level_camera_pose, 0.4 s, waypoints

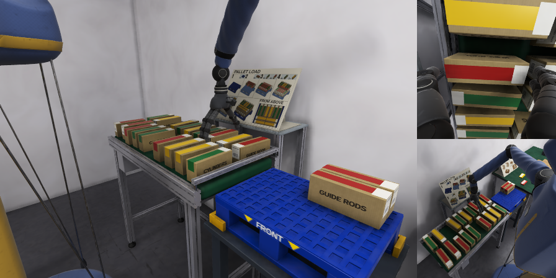R 54 283 1035, 0 100 0, -77 0 -64, 152, tips 0 -107 167, 15 106 168, -15 106 168. Base. Camera 372, -1 30 96, 100 2 0
R513571509500600500423500436152t500500500i500500500m500500500 B500500500

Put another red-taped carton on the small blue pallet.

R513575508500600500423500436152
